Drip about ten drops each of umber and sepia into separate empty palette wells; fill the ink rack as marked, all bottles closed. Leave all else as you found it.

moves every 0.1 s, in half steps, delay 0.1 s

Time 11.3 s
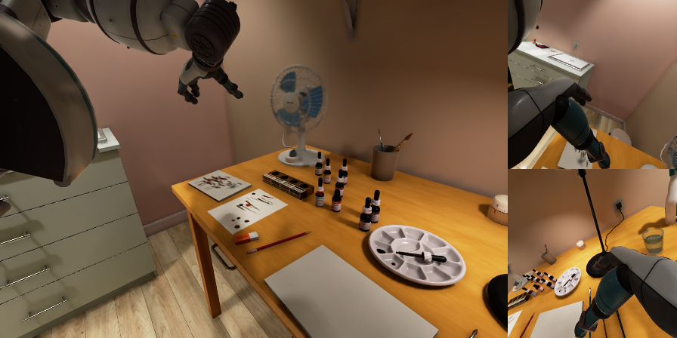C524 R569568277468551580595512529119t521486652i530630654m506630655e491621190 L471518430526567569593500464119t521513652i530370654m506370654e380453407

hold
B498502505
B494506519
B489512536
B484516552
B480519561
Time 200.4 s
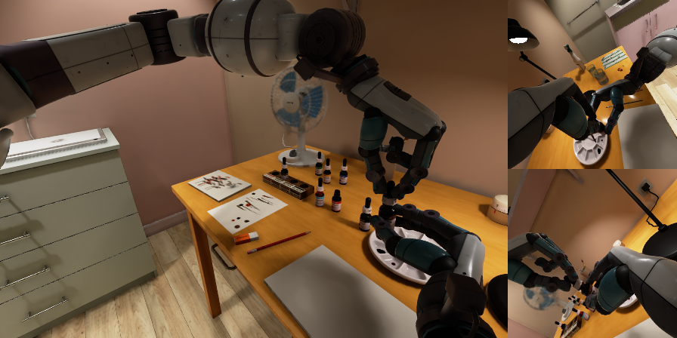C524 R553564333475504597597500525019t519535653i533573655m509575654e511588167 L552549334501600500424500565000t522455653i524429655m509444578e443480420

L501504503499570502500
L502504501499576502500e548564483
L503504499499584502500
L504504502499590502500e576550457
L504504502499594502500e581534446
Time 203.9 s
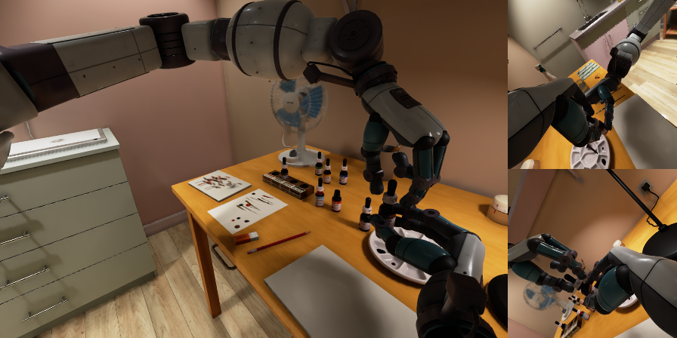C524 R553564333474504597597500526019t521535653i534574655m508574654e512588167 L554552334499600500446500584016t522467653i523416655m509446593e449482417

L499502497498440499500e477404479
L500502500499448497500
L500502500501450498500
L498502499500450500500e500422459
L498502499502450501500e503462477
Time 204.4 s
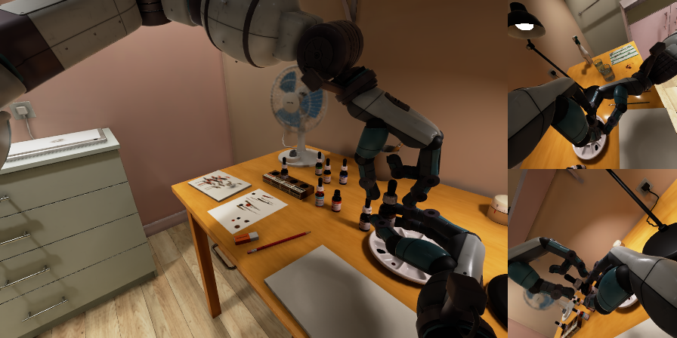C524 R553564333475504597597500525019t521535653i534574655m508574654e512588167 L553553334500600499411500545016t522467653i523416655m509446593e444458411

L500504500502450501500e507504499
L500502500502450501500e511534513
L500502500502446501500e517554518
L499504502502432501500e532566513
L500502500502416501500
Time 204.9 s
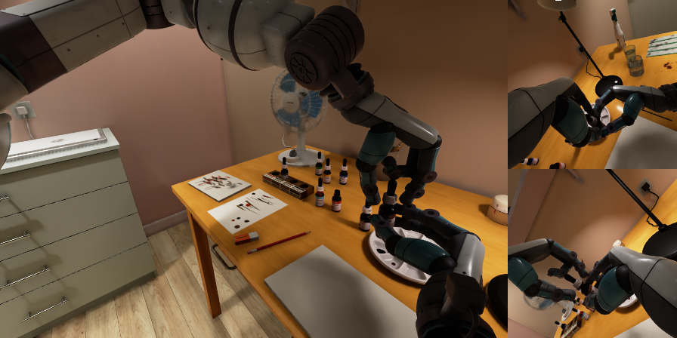C524 R553564333475504597597500525019t521535653i534574655m508574654e512588167 L553553334499600498400499498016t522467653i523416655m509446593e446460411

L499502497502408501500
L500500496504404502500
L500500496505400503500e583480422
L501500498504400505500
L501500498503400504500e577494421
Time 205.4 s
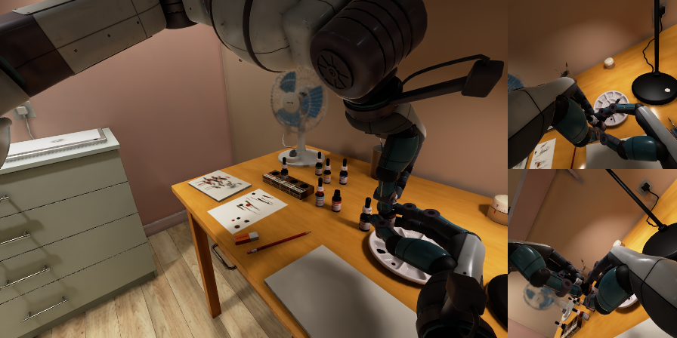C524 R553564333475504597597500525019t521535653i534574655m508574654e511588167 L553553334501600498438499422016t522467653i523416655m509446593e462462400

L500500500503402504500
L498500499503408506500e560502430
L499502497502418505500e548496437
L499500497503438504500
L498500499502460505500
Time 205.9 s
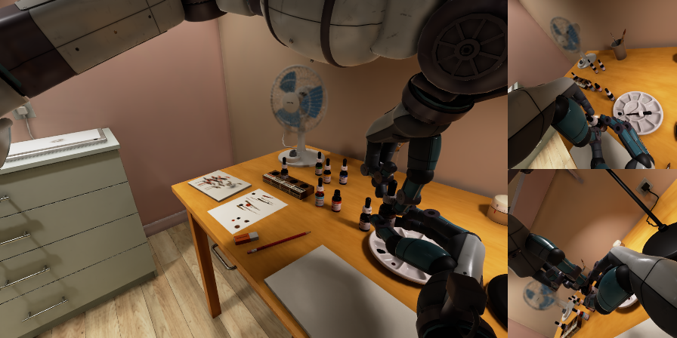C524 R553564333475504597597500525019t521535653i534574655m508574654e511588167 L554553334502600499515498401016t522467653i523416655m509446593e478462383

L498500499501480503500
L500500500
hold
L500500500499500502500
hold
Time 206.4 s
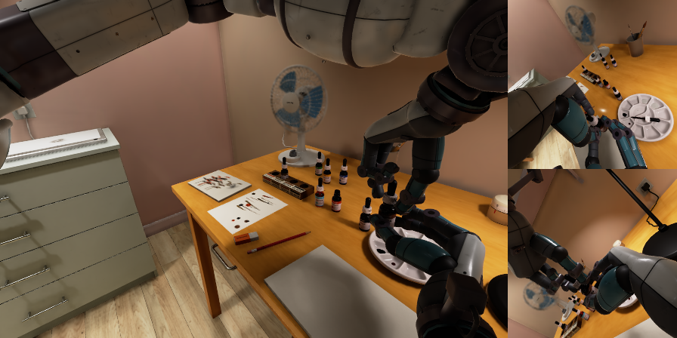C524 R553564333475504597597500525019t521535653i534574655m508574654e511588167 L553554334500600499528499404016t522467653i523416655m509446593e481463380

hold
L499498502500504500500t500496500i500504500
L499494506500508500500
Li500504500
L499498502500502500500t500497500i501504500
